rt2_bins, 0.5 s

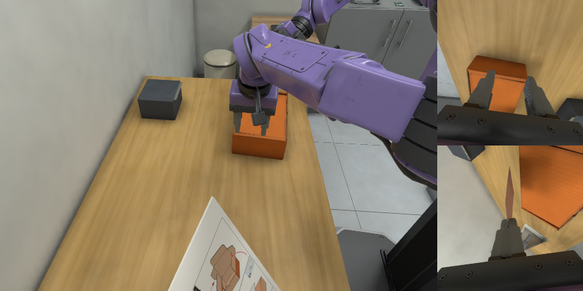R 500 -187 184, 55 64 -54, -70 0 -71, 0. L 522 14 136, -1 -21 -98, 100 -1 0, 50. Base. Camera 514 540 566, 12 -72 -69, -99 -16 0

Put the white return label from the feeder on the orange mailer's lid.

0 125 129 128 128 127 127 255 128 128 128 128 128 128 120 128 128 128
